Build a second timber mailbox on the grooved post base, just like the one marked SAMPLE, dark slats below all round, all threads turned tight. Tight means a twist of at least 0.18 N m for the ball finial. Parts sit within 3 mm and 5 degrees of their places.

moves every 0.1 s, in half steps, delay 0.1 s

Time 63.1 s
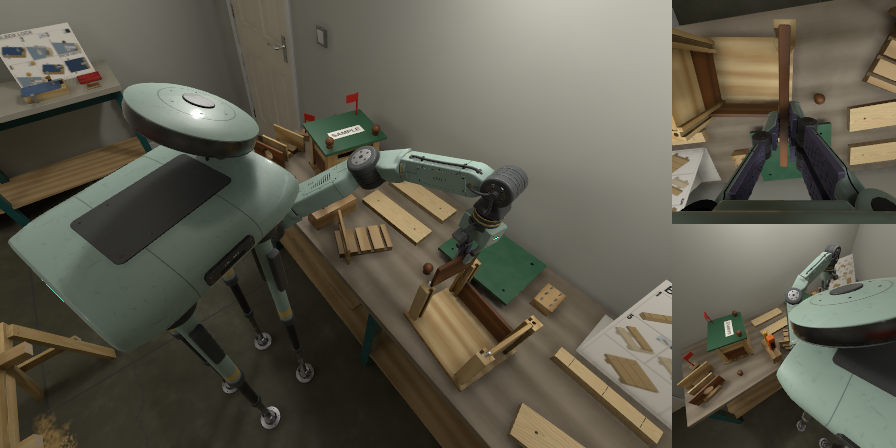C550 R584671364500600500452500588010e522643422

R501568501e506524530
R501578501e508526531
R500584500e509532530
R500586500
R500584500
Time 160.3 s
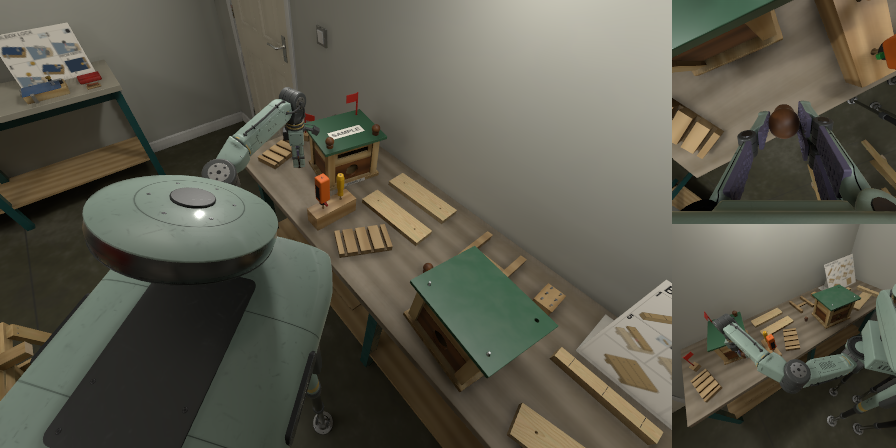C550 R466688491500600500505500400033e417650419

R543422440499516501500
R547428436500516500500e508458482
R549440432499518499500e506462480
R554460424497522500500
R557482418497522500500
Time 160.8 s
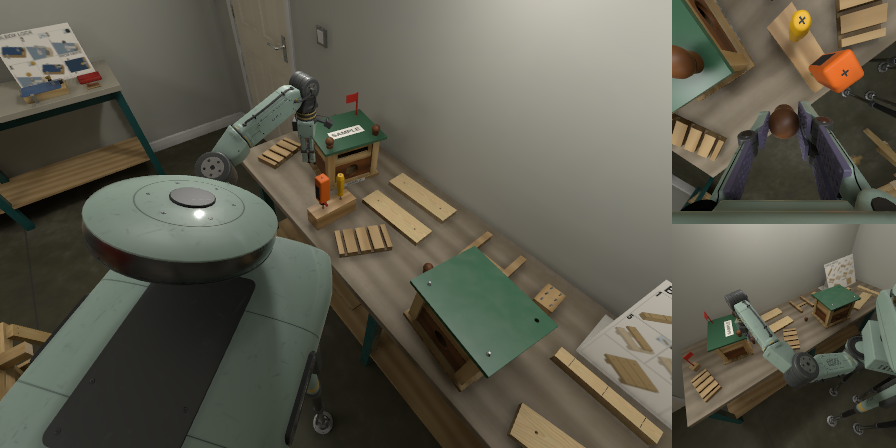C550 R479671473500600500488500401033e418640414

R559494414499522499500
R559498414499524499500
R562500414497524500500e507488496
R565500411497524500500e514500509
R563500413499524499500e521516522
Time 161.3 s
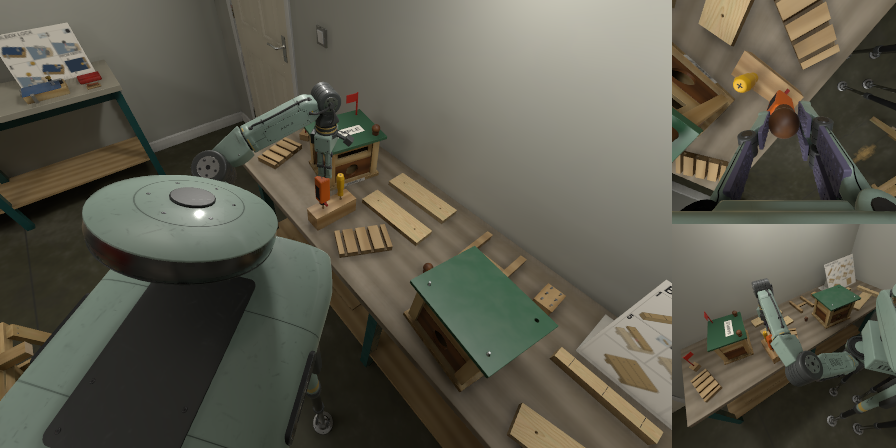C550 R496670448499600500466500406033e419638413

R562502417499522499500
R563502413499522499500
R563500413499524499500
R562500411499524499500
R562500411497524500500
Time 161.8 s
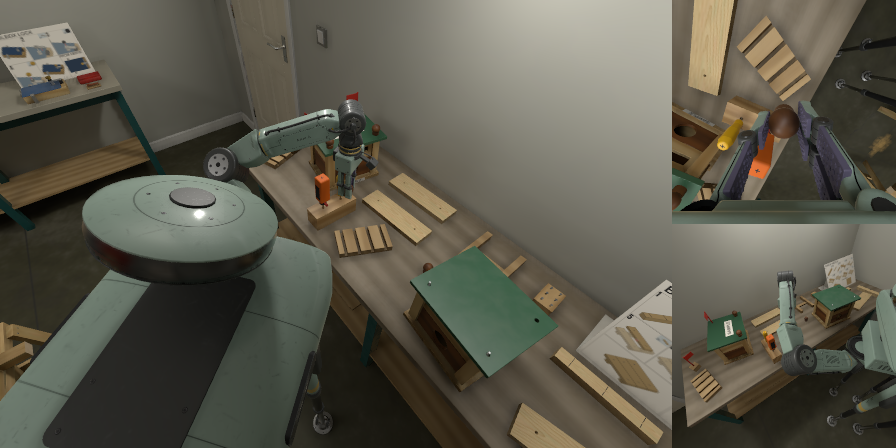C550 R513670425500600500447500415033e428638416

R563500413497524500500e560498517
R563500413500524500500e569508523
R562500414500524500500
R562500414499524499500
R560500413499522499500e579500508
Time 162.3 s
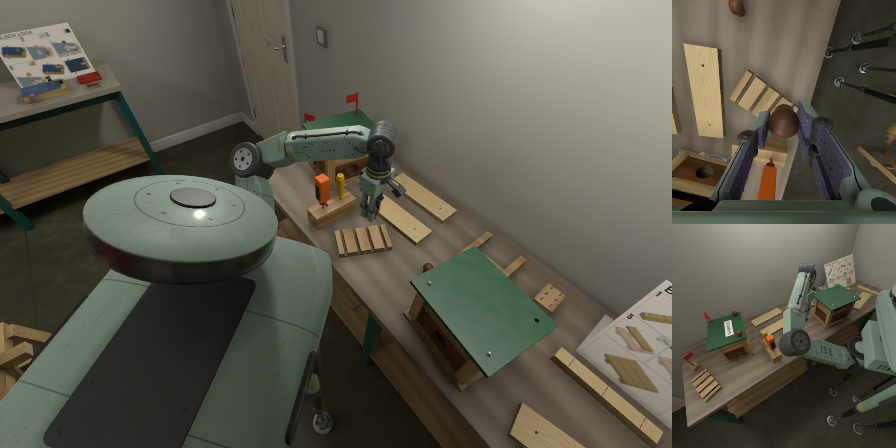C550 R530670401499600500429500430033e446636420

R562500411499522499500e590510511
R560500415499524499500e588502500
R560502415499524499500
R563500413499524499500e595502484
R563500413499524499500e604514482
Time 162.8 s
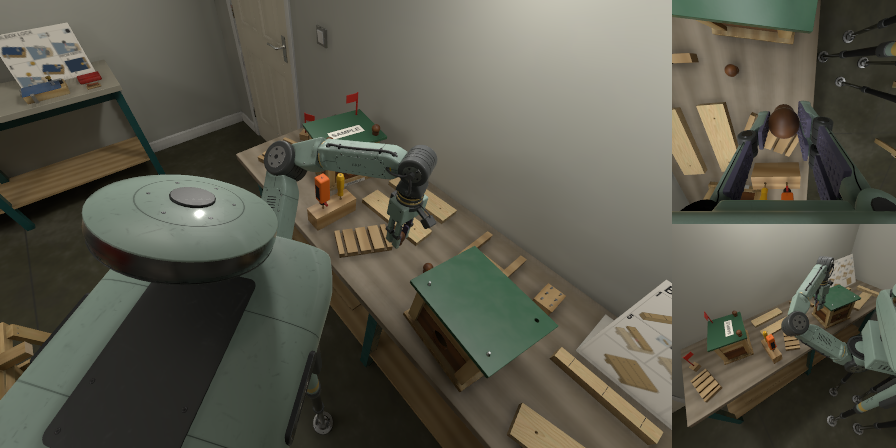C550 R547670377499600500415499447033e472636418

R562500414499522499500e598508473
R556500419500520497500
R544502436500518497500
R531506457500512500500
R516506479500506500500
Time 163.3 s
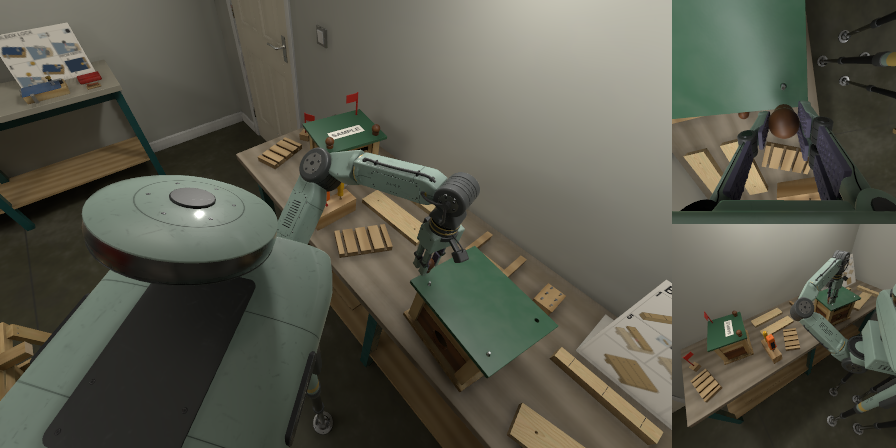C550 R560671357499600500407499463033e492637410

hold
hold
hold
R503508489
R506514478
